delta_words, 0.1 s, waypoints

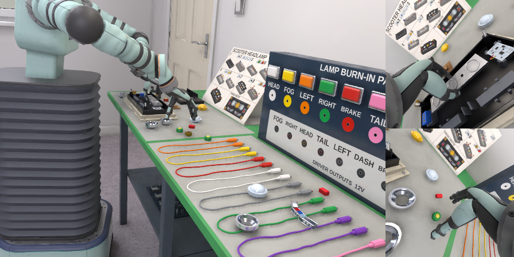R -20 328 1111, 0 100 0, 92 0 38, 81, tips 14 -10 104, 18 89 104, 3 87 106. L -146 334 1378, 0 100 0, -93 0 -37, 19, tips 12 -18 104, 12 -61 105, 5 -37 53. Base. Camera 381, 2 31 95, 100 -7 0

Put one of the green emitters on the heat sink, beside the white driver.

R down 2 close 8t499508501i500488501m500492500 L down 2 tipaway 0 close 14t501482495i502518496m500500500
